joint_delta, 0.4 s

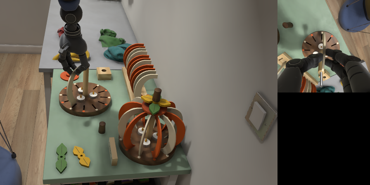R joints 118 41 -123 131 -56 4 32, 591 -139 206, 6 18 -98, -82 58 6, 0, tips 0 -11 176, 15 11 177, -15 10 178. Torso joints 690. Base. Camera 580 -1170 830, 23 79 -57, 97 -19 13

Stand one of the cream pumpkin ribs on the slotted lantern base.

R499501499496501503490501t500524487i500482491m500481490 B500500500
